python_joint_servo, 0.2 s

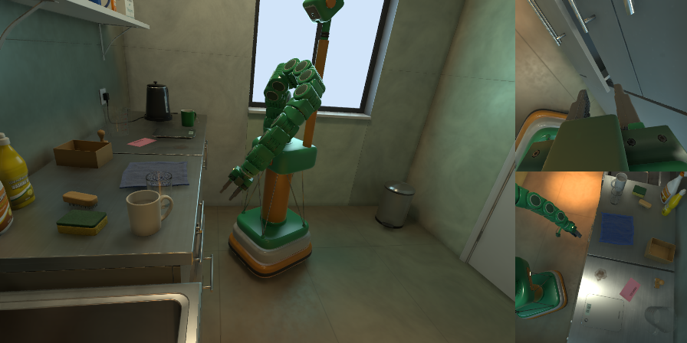R joints -30 14 -32 28 27 8 4, 543 267 303, 45 -35 -82, 56 -60 57, 40. Camera 1096 1156 861, -57 -72 -39, -80 59 8
arm.servo_j([-0.518, 0.238, -0.551, 0.492, 0.468, 0.140, 0.077])
arm.gripper.move(0.040)

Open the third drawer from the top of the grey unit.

arm.servo_j([-0.407, 0.271, -0.621, 0.435, 0.288, 0.163, 0.288])
